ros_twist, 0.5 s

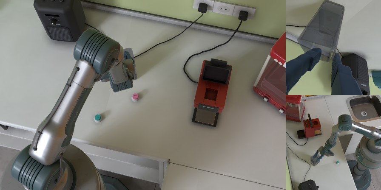R 601 -63 150, 64 31 -70, -43 90 0, 32. Camera -156 -433 1931, 33 12 -94, 24 -97 -4

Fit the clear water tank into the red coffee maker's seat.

twist: {linear: {x: 0.006, y: -0.006, z: -0.034}, angular: {x: 0.00, y: 0.00, z: 0.00}}
gripper: {position: 0.032}
